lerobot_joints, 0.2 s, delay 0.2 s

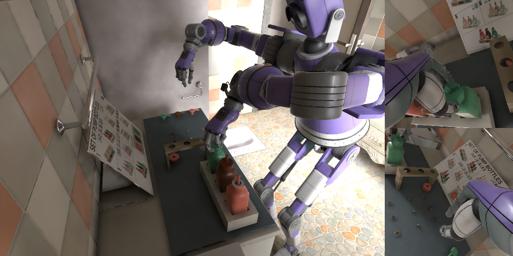R joints 132 99 -93 120 102 -67 -12, 394 -362 1065, 0 0 -100, 84 54 0, 10, tips 15 29 124, 15 65 125, 6 43 74, -10 40 65. L joints 132 18 -108 122 64 -90 122, 443 2 989, 0 0 -100, -96 -28 0, 36, tips 15 -20 124, 24 -72 126, 6 -72 125, -10 -40 63. Torso joints 435. Base. Camera 744 548 1497, -30 -76 -57, -92 40 -5
{"right_j1.pos": 132.5, "right_j2.pos": 99.2, "right_j3.pos": -92.9, "right_j4.pos": 120.0, "right_j5.pos": 102.0, "right_j6.pos": -67.2, "right_j7.pos": -12.1, "right_grip.pos": 10, "right_thumb_x.pos": 14.9, "right_thumb_y.pos": 29.1, "right_thumb_z.pos": 124.2, "right_index_x.pos": 15.3, "right_index_y.pos": 64.9, "right_index_z.pos": 125.1, "right_middle_x.pos": 6.2, "right_middle_y.pos": 43.2, "right_middle_z.pos": 74.2, "right_ring_x.pos": -9.8, "right_ring_y.pos": 40.5, "right_ring_z.pos": 65.5, "left_j1.pos": 131.5, "left_j2.pos": 18.0, "left_j3.pos": -108.3, "left_j4.pos": 121.9, "left_j5.pos": 63.9, "left_j6.pos": -89.6, "left_j7.pos": 122.2, "left_grip.pos": 38, "left_thumb_x.pos": 15.3, "left_thumb_y.pos": -20.3, "left_thumb_z.pos": 124.0, "left_index_x.pos": 23.8, "left_index_y.pos": -72.0, "left_index_z.pos": 125.5, "left_middle_x.pos": 6.2, "left_middle_y.pos": -71.6, "left_middle_z.pos": 125.0, "left_ring_x.pos": -9.9, "left_ring_y.pos": -40.4, "left_ring_z.pos": 62.9, "t1.pos": 435.5, "forward.pos": 0.0, "left.pos": 0.0, "turn_left.pos": 0.0}

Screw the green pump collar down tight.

{"right_j1.pos": 132.5, "right_j2.pos": 99.2, "right_j3.pos": -92.8, "right_j4.pos": 120.1, "right_j5.pos": 102.1, "right_j6.pos": -67.3, "right_j7.pos": -12.2, "right_grip.pos": 10, "right_thumb_x.pos": 15.0, "right_thumb_y.pos": 29.2, "right_thumb_z.pos": 124.2, "right_index_x.pos": 15.2, "right_index_y.pos": 64.6, "right_index_z.pos": 125.0, "right_middle_x.pos": 6.5, "right_middle_y.pos": 43.4, "right_middle_z.pos": 73.8, "right_ring_x.pos": -9.8, "right_ring_y.pos": 40.7, "right_ring_z.pos": 65.8, "left_j1.pos": 134.6, "left_j2.pos": 34.6, "left_j3.pos": -114.1, "left_j4.pos": 125.8, "left_j5.pos": 59.6, "left_j6.pos": -51.0, "left_j7.pos": 68.4, "left_grip.pos": 22, "left_thumb_x.pos": 17.0, "left_thumb_y.pos": -41.0, "left_thumb_z.pos": 119.0, "left_index_x.pos": 22.7, "left_index_y.pos": -60.0, "left_index_z.pos": 122.6, "left_middle_x.pos": 6.2, "left_middle_y.pos": -62.2, "left_middle_z.pos": 122.1, "left_ring_x.pos": -9.9, "left_ring_y.pos": -40.4, "left_ring_z.pos": 59.4, "t1.pos": 435.2, "forward.pos": -0.2, "left.pos": 0.0, "turn_left.pos": 0.0}
